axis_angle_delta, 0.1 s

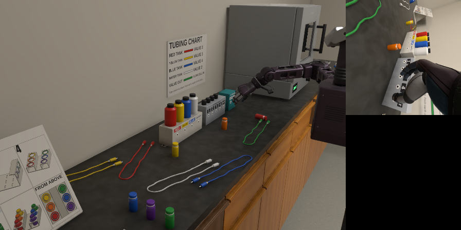R 547 -227 112, 55 -20 -81, 34 94 0, 46, tips 12 10 105, 20 69 105, 5 69 105, -8 34 56, -18 33 50. Base. Camera -104 1356 653, 53 -77 -35, -83 -56 1

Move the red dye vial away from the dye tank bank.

position: 0.1 0.1 -0.1; rotation: 0.40 0.52 -0.76 0.1; gripper: 4.6; thumb: 0.0 0.0 0.0; index: 0.0 0.0 0.0; middle: 0.0 -0.1 0.0; ring: 0.0 0.0 0.0; little: 0.0 -0.1 -0.1
base: -0.5 -0.6 0.0
